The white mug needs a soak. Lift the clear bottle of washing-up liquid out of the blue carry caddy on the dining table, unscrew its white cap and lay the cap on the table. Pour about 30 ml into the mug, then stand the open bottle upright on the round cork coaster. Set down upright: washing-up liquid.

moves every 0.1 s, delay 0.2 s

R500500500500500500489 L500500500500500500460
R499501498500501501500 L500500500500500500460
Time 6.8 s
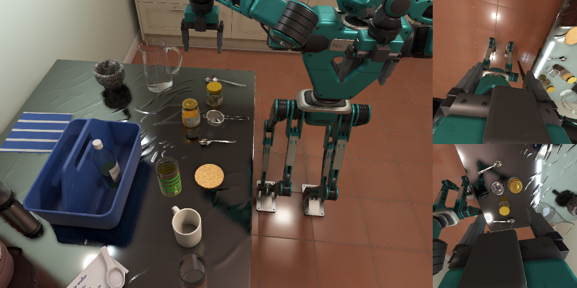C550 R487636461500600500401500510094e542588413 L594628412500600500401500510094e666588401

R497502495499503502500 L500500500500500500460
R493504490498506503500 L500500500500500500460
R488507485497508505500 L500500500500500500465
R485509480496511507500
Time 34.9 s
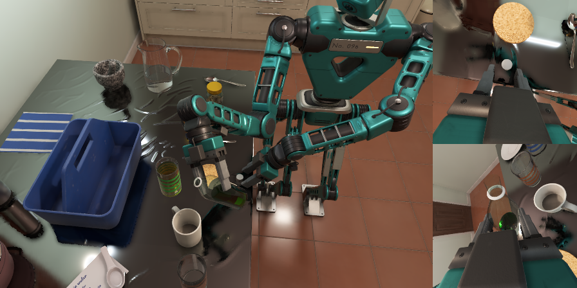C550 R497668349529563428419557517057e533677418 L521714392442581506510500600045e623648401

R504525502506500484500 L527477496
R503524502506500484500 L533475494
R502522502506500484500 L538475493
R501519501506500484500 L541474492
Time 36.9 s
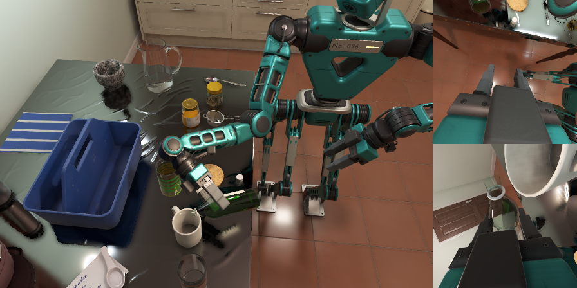C550 R501690350565547440468588534057e529676419 L578677381442581506511500599045e682622391

R501484499506502482500e488494500
R500484498506502481500e486497504
R498484498505502481500e487496503
R497485497504502483500e490494501
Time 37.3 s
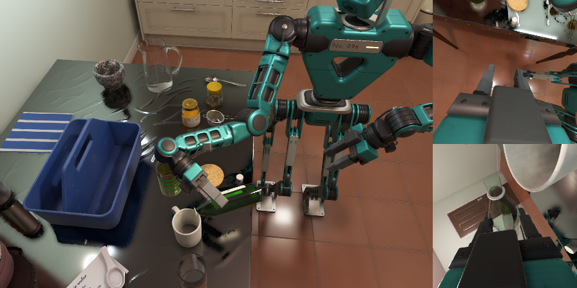C550 R501685350572536441488590541057e526674418 L578677381442581506511500599045e682622391

R498491499503502489500e494496500
hold
R501499500
hold
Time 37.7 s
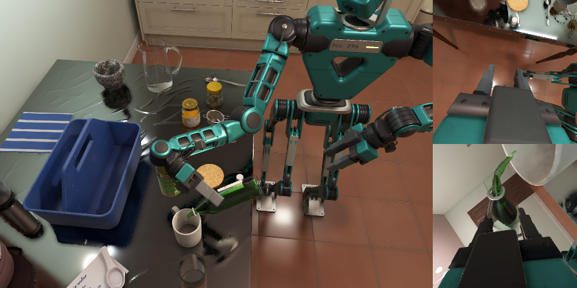C550 R500680349577524441508588546057e521672419 L578677381442581506511500599045e682622391

hold
hold
hold
hold
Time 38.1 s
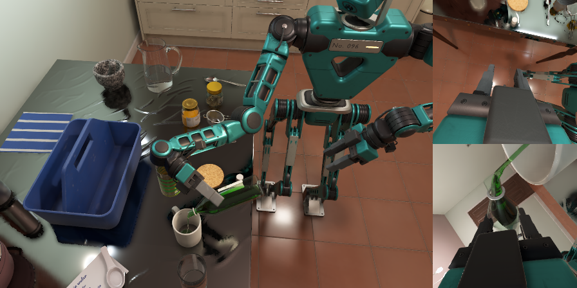C550 R501680349577524441508588546057e522672419 L578677381442581506511500599045e682622391

hold
hold
hold
hold
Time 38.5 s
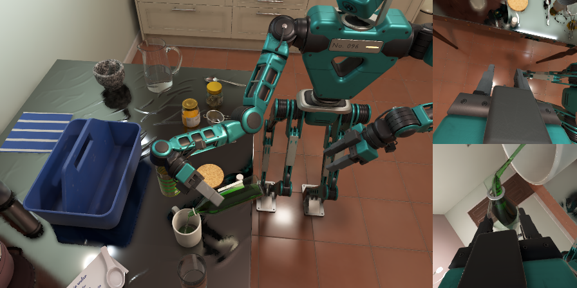C550 R501680349577524441508588546057e522672419 L578677381442581506511500599045e682622391

hold
hold
hold
hold
